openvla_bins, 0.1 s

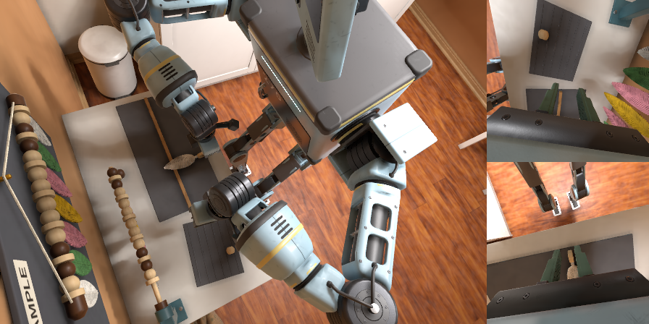R -110 -45 934, -1 30 95, 42 87 -26, 26. L -98 151 781, -36 42 83, -87 17 -46, 36. Base. Camera 919, 19 -36 -92

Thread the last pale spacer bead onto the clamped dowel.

128 128 128 128 128 128 60 138 142 136 131 137 128 83 128 128 128
